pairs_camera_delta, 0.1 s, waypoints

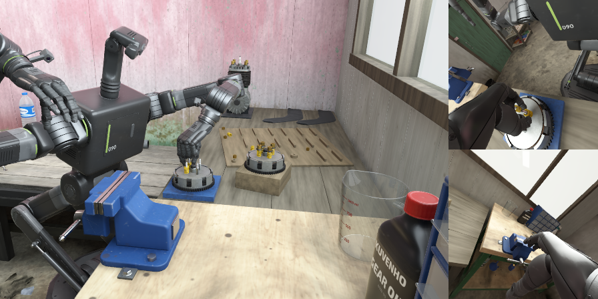R -373 -66 849, 28 95 16, 82 -15 -55, 96, tips 15 -12 123, 21 106 124, 4 106 125, -13 107 122, -28 104 102. L -113 40 1199, -3 94 35, 79 -19 57, 7, tips 16 -31 124, 16 -62 126, 7 -45 63, -10 -43 56, -22 -42 51. Base. Camera 541, 2 -94 -34

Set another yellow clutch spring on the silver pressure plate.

R: position x=+0 y=-1 z=+0 rotation rx=+0.3 ry=+0.3 rz=+0.4 | L: position x=+0 y=-4 z=-1 rotation rx=-0.5 ry=-0.5 rz=-0.3 grip=+6 thumb thumb_x=+0 thumb_y=+5 thumb_z=+0 index index_x=-1 index_y=-5 index_z=+0 middle middle_x=+0 middle_y=+0 middle_z=+2 ring ring_x=+0 ring_y=+1 ring_z=+1 little little_x=+0 little_y=+1 little_z=+1 | base forward=+0 left=+0 turn_left=+0.0
